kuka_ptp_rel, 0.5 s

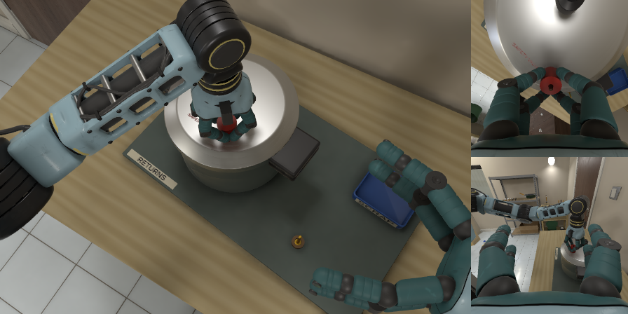R joints 34 19 -1 101 -74 89 -134, 475 -91 436, -1 100 -7, 100 1 -4, 112, tips 19 -66 131, 19 66 131, -19 66 131, -19 -66 131. L joints 65 12 -45 60 47 -107 163, 590 137 213, 0 0 -100, 67 -74 0, 14, tips 19 17 131, 19 -13 131, -19 -5 131, -19 8 132. Torso joints 794. Base. Camera 344 -61 807, 32 24 -92, 52 -86 -5

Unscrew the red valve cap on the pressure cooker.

L: GRIP(12.3)
L: SET_thumb({thumb_x 0.4, thumb_y 5.6, thumb_z 1.0})
L: SET_index({index_x 0.0, index_y -8.6, index_z 2.7})
L: SET_middle({middle_x 0.0, middle_y -6.2, middle_z 2.3})
L: SET_ring({ring_x 0.0, ring_y 6.5, ring_z 1.6})
